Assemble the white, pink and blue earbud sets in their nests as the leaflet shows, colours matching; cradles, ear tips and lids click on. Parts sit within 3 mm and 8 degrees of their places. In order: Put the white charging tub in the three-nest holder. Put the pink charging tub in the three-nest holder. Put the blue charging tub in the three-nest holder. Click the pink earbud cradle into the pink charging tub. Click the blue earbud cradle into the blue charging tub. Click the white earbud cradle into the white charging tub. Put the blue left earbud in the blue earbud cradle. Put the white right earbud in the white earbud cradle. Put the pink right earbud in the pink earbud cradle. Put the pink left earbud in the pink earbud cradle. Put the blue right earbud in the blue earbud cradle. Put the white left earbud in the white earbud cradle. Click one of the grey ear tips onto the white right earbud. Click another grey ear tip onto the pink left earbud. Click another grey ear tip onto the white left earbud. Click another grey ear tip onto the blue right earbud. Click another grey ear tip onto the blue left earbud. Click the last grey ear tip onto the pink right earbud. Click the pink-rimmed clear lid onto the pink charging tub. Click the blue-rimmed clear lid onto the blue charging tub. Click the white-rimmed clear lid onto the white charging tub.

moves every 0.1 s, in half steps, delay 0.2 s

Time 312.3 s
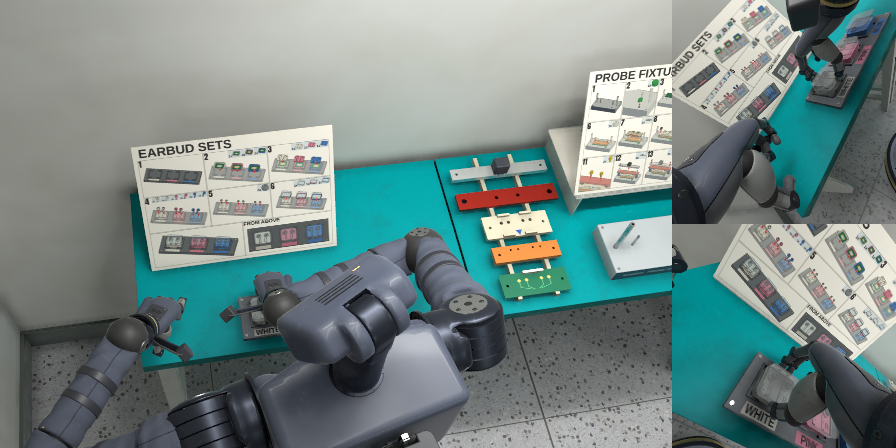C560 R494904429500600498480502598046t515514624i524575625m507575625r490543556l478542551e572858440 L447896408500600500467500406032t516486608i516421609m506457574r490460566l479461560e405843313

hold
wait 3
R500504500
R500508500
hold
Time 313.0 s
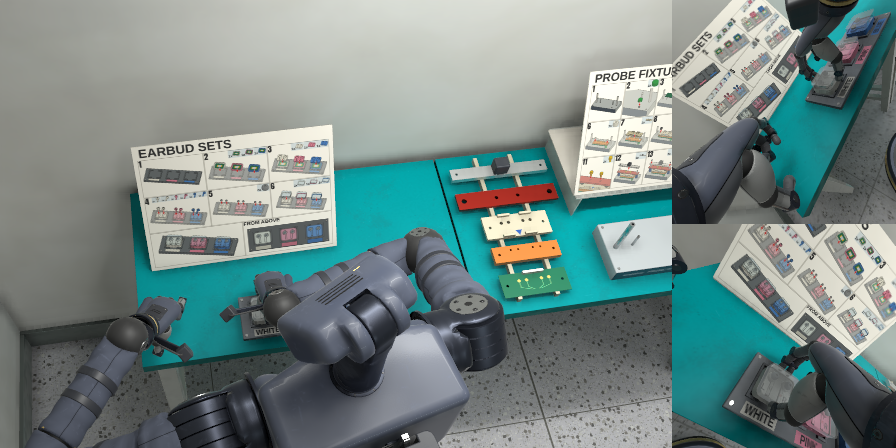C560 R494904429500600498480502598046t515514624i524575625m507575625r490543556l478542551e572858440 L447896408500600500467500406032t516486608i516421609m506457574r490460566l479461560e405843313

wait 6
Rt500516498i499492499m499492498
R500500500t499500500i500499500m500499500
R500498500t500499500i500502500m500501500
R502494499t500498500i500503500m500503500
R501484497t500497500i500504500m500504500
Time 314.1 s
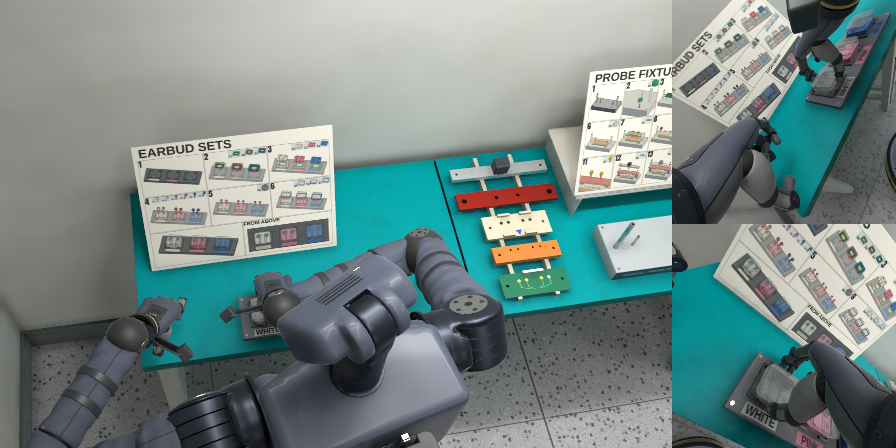C560 R494905429500600498480502598049t515512625i524576625m507576625r490543556l478542551e572858440 L447896408500600500467500406032t516486608i516421609m506457574r490460566l479461560e405843313

R503474501t500493500i500507500m500509500r500499502l500499501
R516466505500492500500t500492500i500510500m500511500r500497503l501498505
R537460509500484500500t500495500r500498506l500499504
R564458517500474500500r500499504l501498504e579458531
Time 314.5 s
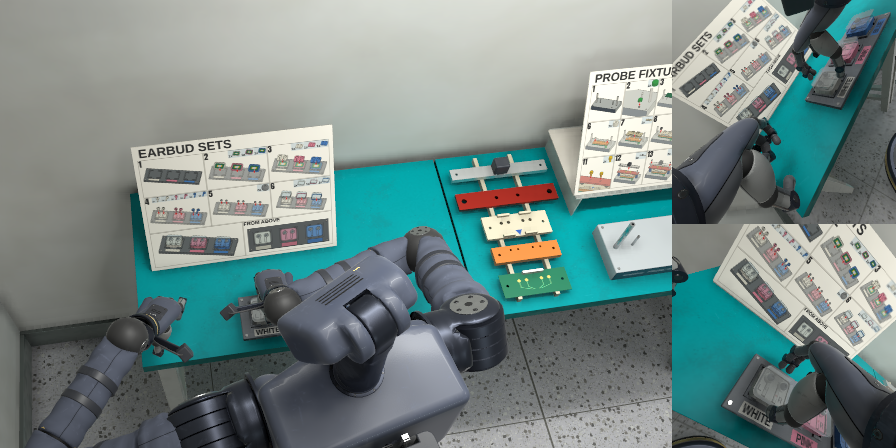C560 R496900429500600498478502597064t515506625i524584625m507585626r490541558l478540552e574856441 L447896408500600500467500406032t516486608i516421609m506457574r490460566l479461560e405843313

R586464523500466500500l500499504e616444531
R599478525500460500500i500501500r500500502l501499504e644440516
R603494525500458500500r500500502e659438493
R603500525500458500500r500500502e662430474
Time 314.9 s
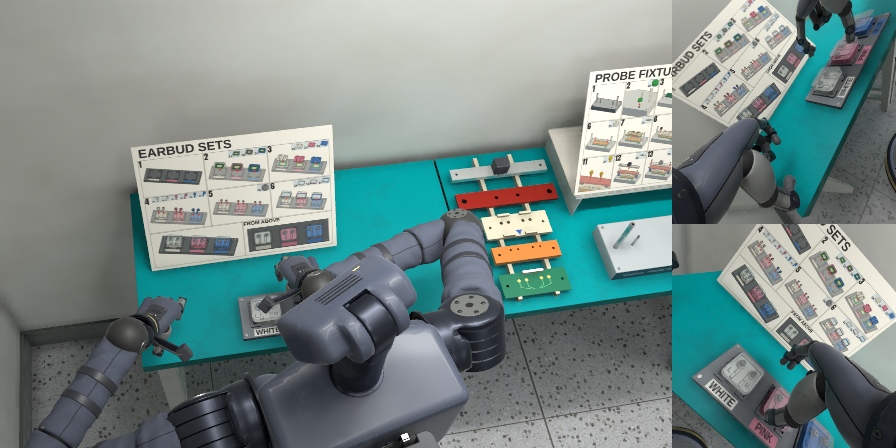C560 R513892433501600499455501589070t515504625i524589625m507589625r490540562l478539558e597845447 L447896408500600500467500406032t516486608i516421609m506457574r490460566l479461560e405843313

R603500525500458500500r500500502e657420453
R603500525500458500500r500500502l500500501
R603500525498458501500r500500502
R603500525498458501500
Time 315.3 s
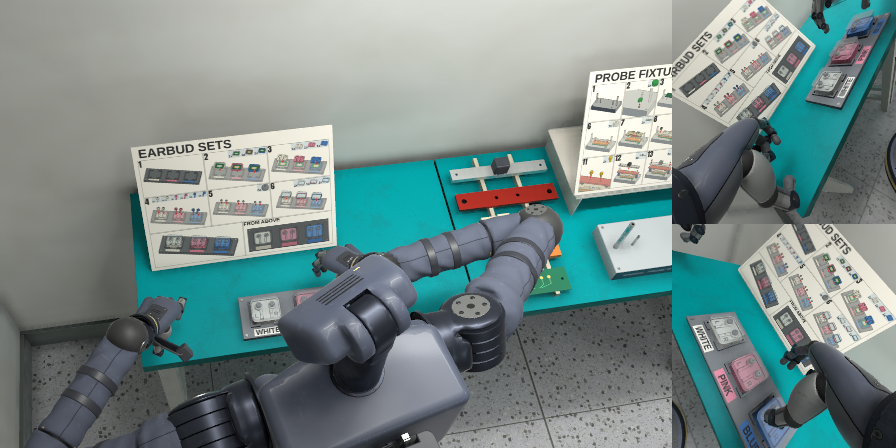C560 R536892439501600500429501570070t515504625i524589625m507589625r490540565l479539559e631829437 L447896408500600500467500406032t516486608i516421609m506457574r490460566l479461560e405843313

R603500525500460500500
R593500523500462500500
R579500522499468503500
R558498518501476502500
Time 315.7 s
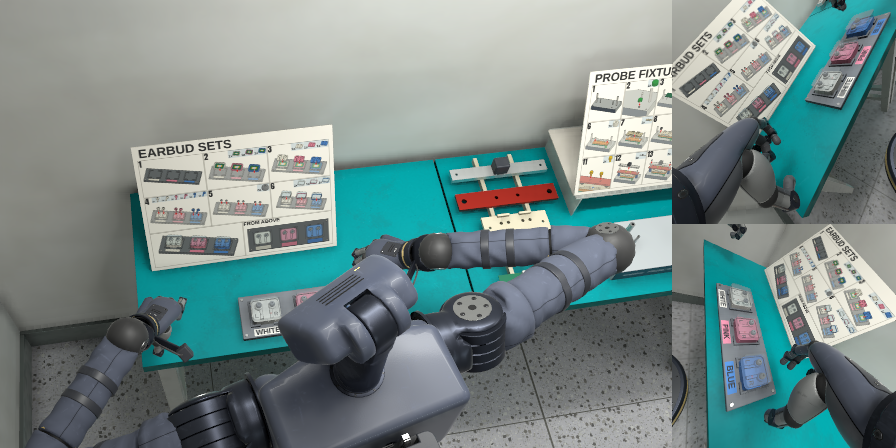C560 R558893443501600500411501545070t515504625i524589625m507589625r490540566l479539560e651813418 L447896408500600500467500406032t516486608i516421609m506457574r490460566l479461560e405843313

R539500512500484500500
R520500507500490500500
hold
hold
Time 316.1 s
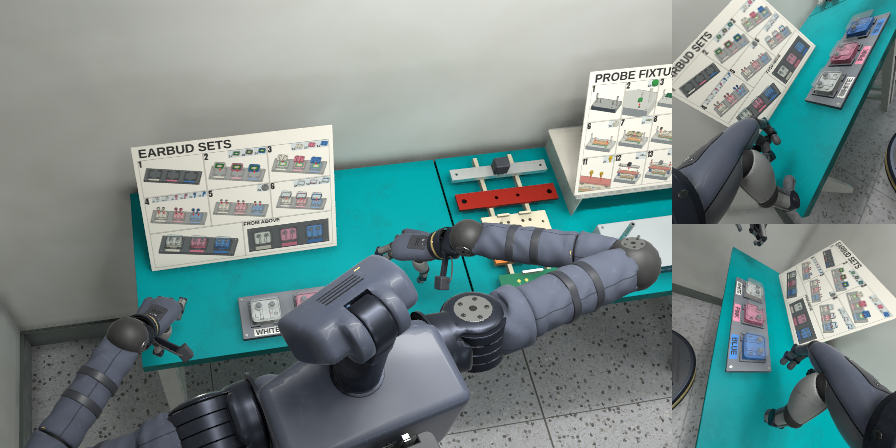C560 R567892446500600500406500534070t515504625i524589625m507589625r490540566l479539560e655810411 L447896408500600500467500406032t516486608i516421609m506457574r490460566l479461560e405843313

hold
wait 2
R501502497
hold
hold
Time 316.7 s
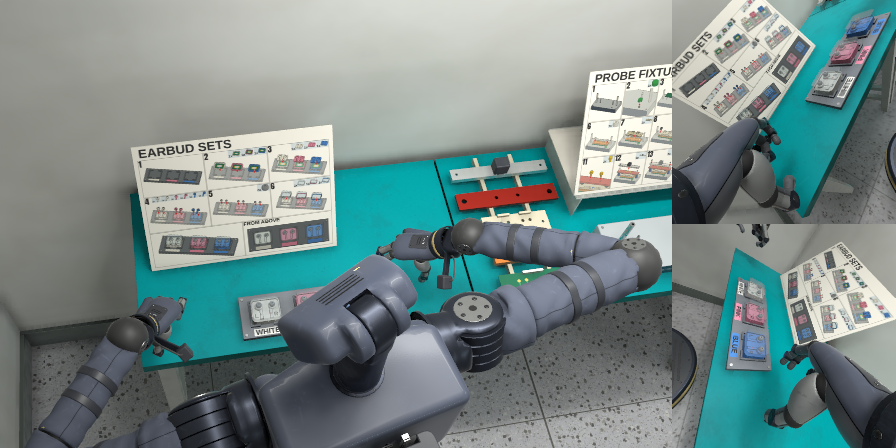C560 R567892446500600500406500533070t515504625i524589625m507589625r490540566l479539560e655809410 L447896408500600500467500406032t516486608i516421609m506457574r490460566l479461560e405843313

hold
hold
hold
hold
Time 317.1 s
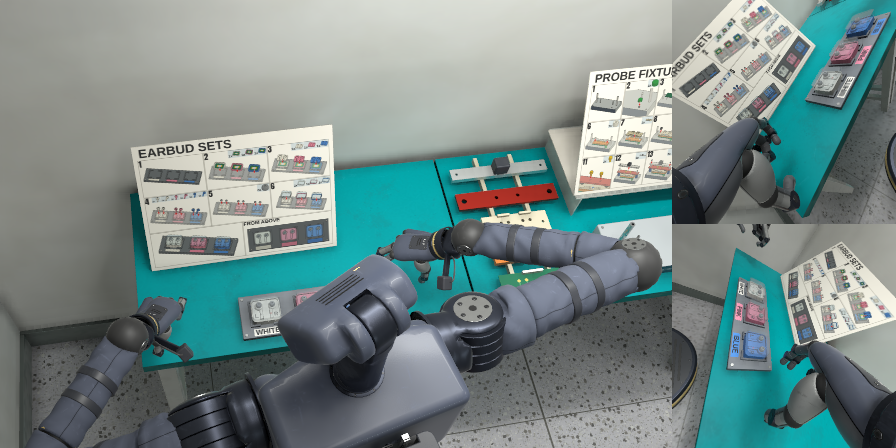C560 R567893446500600500406500533070t515504625i524589625m507589625r490540566l479539560e655809410 L447896408500600500467500406032t516486608i516421609m506457574r490460566l479461560e405843313

hold
hold
hold
hold
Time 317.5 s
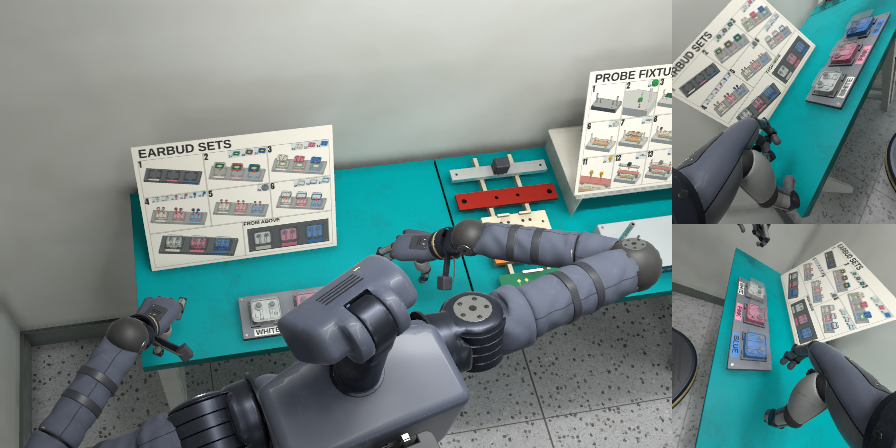C560 R567893446500600500406500533070t515504625i524589625m507589625r490540566l479539560e655809410 L447896408500600500467500406032t516486608i516421609m506457574r490460566l479461560e405843313

done
